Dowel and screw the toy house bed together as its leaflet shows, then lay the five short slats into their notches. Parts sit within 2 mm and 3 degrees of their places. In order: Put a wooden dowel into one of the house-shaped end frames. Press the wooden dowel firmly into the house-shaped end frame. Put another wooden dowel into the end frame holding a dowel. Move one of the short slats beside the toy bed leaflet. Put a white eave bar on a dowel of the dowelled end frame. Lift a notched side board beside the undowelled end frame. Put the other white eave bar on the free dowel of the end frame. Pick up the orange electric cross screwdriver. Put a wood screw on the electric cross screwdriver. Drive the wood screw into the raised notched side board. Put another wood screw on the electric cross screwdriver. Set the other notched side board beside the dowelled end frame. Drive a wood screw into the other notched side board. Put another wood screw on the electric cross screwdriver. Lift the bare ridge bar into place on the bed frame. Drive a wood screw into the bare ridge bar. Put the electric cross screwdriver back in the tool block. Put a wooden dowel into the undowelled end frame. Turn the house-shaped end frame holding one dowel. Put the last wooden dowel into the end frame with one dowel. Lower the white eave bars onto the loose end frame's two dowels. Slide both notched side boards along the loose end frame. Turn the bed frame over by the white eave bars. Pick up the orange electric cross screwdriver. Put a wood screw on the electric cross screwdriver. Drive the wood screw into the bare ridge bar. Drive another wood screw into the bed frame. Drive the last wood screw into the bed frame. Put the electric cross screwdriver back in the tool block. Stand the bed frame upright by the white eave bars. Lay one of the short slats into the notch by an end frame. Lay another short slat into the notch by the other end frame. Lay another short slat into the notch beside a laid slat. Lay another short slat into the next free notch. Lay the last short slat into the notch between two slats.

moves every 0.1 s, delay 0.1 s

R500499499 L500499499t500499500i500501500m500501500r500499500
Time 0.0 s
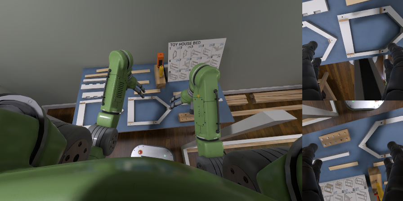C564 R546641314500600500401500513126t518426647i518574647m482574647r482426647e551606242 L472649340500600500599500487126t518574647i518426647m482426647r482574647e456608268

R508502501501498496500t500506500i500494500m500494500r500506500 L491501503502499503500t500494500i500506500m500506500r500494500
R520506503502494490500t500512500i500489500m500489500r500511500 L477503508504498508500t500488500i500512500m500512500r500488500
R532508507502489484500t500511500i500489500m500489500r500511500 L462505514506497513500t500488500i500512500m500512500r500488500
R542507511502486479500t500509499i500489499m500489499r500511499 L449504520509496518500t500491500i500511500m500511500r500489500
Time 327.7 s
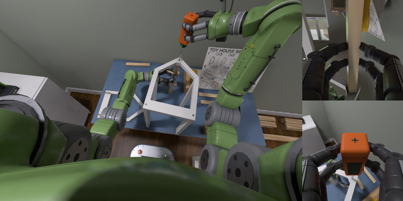C564 R538569366433544559564495576034t519478644i518528647m482527646r482477643e567604287 L536646367600500504496499600015t518517645i518485644m482486644r482517646e460623292

R501513503
R501514504 L501501500500500500500
R502515505 Li499548464m499546469
hold
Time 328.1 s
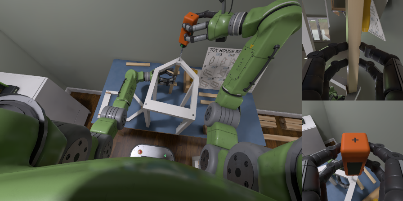C564 R538569366432543559564495577034t519478644i518528647m482527646r482477643e567605287 L536646367600500503497499600015t518517645i518486644m482486644r482517646e461623294

R502515504
hold
R501515504
R501515504
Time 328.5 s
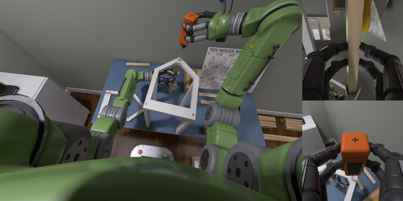C564 R538569367432543559564495577034t519478644i518529647m482527646r482477643e567605288 L537646368600500502498499600015t518517645i518485644m482485644r482517646e461623294

hold
R502515504 Li499548465m499546469r499448453
L501501500
hold
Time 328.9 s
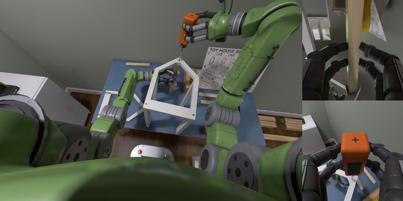C564 R539569367432543559564495577034t519478643i518529647m482527646r482477643e567605288 L537646368600500502498499600015t518517645i518485644m482485644r482517646e461623294

R501515503
hold
Lt500461471i499548465
hold
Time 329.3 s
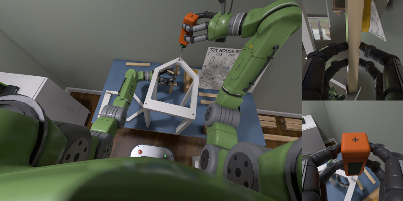C564 R538569366432543559563494577034t519478643i518529647m482528646r482477642e567605287 L537646368600501502498499600015t519517645i518485645m482486644r482517646e461623295

hold
R502516504 L500501499501497501500
hold
hold
R501516504 Li499548465m499546470
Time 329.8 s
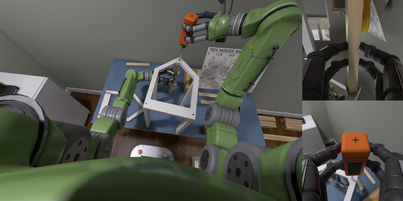C564 R539569366432543559563494577034t519478643i518529647m482528646r482477642e567605287 L536646368600501503497499600015t519517645i518485645m482486644r482517646e461623294

hold
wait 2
R501513503 L501501500501502500500
R501510503 L500501499501505500500
R501508502 L500501499500507501500t500461471m499546470r499448452
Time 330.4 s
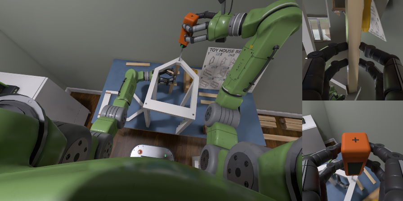C564 R538569366432543559563494577034t519478643i518529647m482528646r482477642e567605287 L537646368600500500500499600015t519516645i518485645m482486644r482517646e461622296

R500505501 L500501499500507501500
R500502499 L499501498501508501500i499549464m499547468
R500499498 L499501497500509500500t500470481i499541475m499539478r499457468
R499496498 Lt500489496i500516494m500515495r500483493
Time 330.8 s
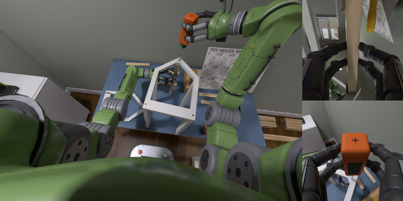C564 R538569366432544559564496577034t519478643i518529647m482527646r482477643e567604286 L536646367599500488512499599015t519515644i518484646m482484646r482515645e462618303

R499492499 L499502497501501501500t500501501i500501500m500501500r500501501
R499486498 Lt500502501i500500499m500500499r500502501
R499484497 Lt500502500i500500499m500500499r500502500
R500490497r500550469 Lt500502499i500499499m500499499r500501499
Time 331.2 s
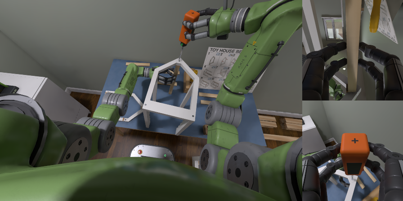C564 R538566365433545560565497576034t519478644i518528647m482527646r482476643e567602287 L536646366599500484516499599019t519517645i518482647m482483647r482518646e462617305

R500496498 Lt500505500i500493500m500493500r500506500
Lt500511500i500490500m500489500r500510500
Lt500512501r500511500
Lt500506501i500494500r500506500
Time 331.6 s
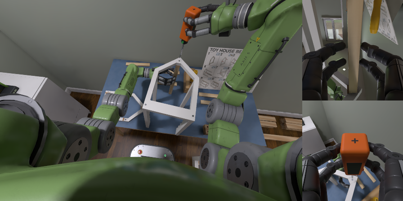C564 R538564365433545560566496575034t519478644i518528647m482527646r482476643e567600288 L536647366599501484516499599030t519523645i518477646m482478646r482523646e462617305

Lt500501501i500497501m500497501
L499498498
hold
hold
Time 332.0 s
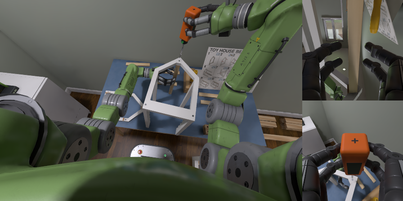C564 R538564365433545560566496575034t519478644i518528647m482527646r482476643e567600288 L536646366599501484516499599042t519529646i518471647m482471647r482530646e462617305

hold
Rr500550468 L501499500500503500500t500495500i500506500m500506500r500495501
L502499501500506500500t500489501i500512500m500512500r500490501
Lt500488500i500513500m500513500r500489500
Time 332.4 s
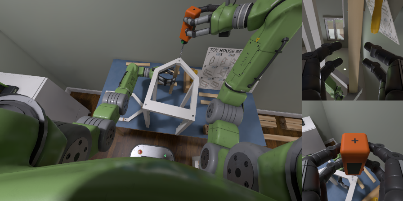C564 R538564365434545560566496575034t519478644i518528647m482527646r482476643e567600288 L536646366598501480520499598033t519525647i518476647m482475647r482526647e463614309

Lt500488500i500513500m500513500r500487500
Lt500494500i500506500m500506500r500489500
R499498496 L499498498500500500500t500500499i500500499m500501499r500494499
Lt500483492i500525488m500524488r500478489
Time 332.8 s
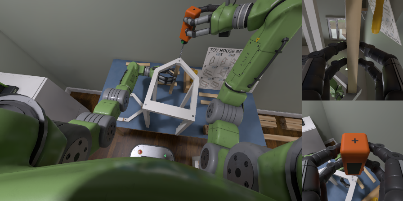C564 R538564365433545560566496575034t519478644i518528647m482527646r482476643e567600288 L536646366598501479521499598019t519517648i518483648m482483648r482518648e463614309

L500499498t500469482i500543472m500543472r500460473
Lt499460473i500553456m500553456r500449458
Lt499460472i500553455m500553455r500449457
L498499499
L496499500500499500500t500461473
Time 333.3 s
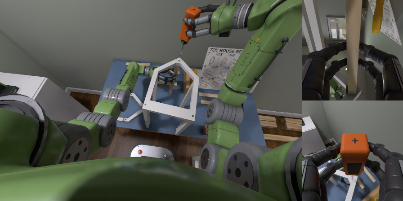C564 R538564365433545560566496575034t519478644i518528647m482527646r482476643e567600287 L536646366598501479521499598015t518515646i518484646m482485646r482515646e463614310

L494499501500498500500
L491499502500498500500
L488499503500497500500
L486499504500496500500
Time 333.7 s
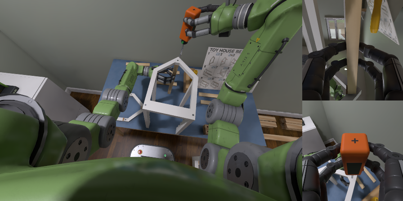C564 R538564365433545560566496575034t519478644i518528647m482527646r482476643e567601288 L534646368598501481519499598015t519515645i518484646m482485646r482515646e461615309

L486499504500496500500
L486499504500497499500
L487499503500497499500
Rr500550466 L488499503500497500500
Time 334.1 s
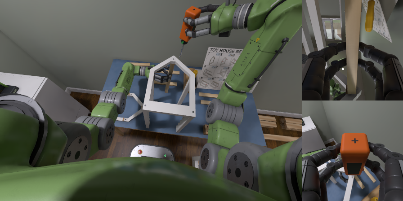C564 R538564365433545560566496575034t519478644i518528647m482527646r482476643e567600288 L529646370599501486514499599014t519515645i518484646m482485646r482515645e459616307

L489499502500497500500
L491499501
L494499501500499500500
L496499500
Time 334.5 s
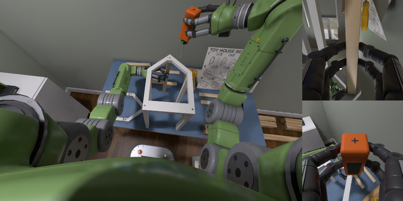C564 R538564365433545560566496575034t519478644i518528647m482527646r482477643e567601288 L525646372600501490510499600014t519514645i518484646m482484646r482515645e457617306

hold
hold
Lt500462474i500554455r500450459
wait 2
Lt500479490i500533483m500533483r500470484
Lt499500500i500501500m500501500r500499500
Lt500501500i500499500m500499500r500501500
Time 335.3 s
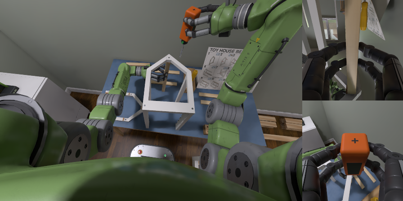C564 R538564365433545560566496575034t519478644i518528647m482527646r482477643e567600288 L524646372600501491509499600015t519515645i518484647m482484647r482515645e457617305

Lt500501500r500501500
Lt500501499i500499499m500499499r500501499
Lt500502499i500499499m500499499r500501499
Lt500509500i500491499m500491499r500509500
Lt500513501i500489500m500489500r500513501
Lt500509501i500491500r500510501
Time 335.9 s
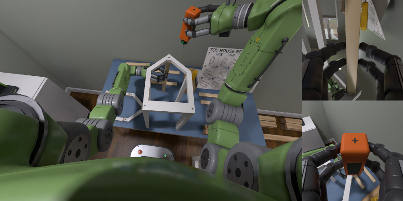C564 R538564365433545560566496575034t519478644i518528647m482527646r482477643e567600288 L524646372600501491509499600024t518520645i518480646m482480646r482520645e457617306

Lt500504501m500495501r500505501
hold
hold
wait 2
R499483495499503502500e502493507 L486499500e495496504
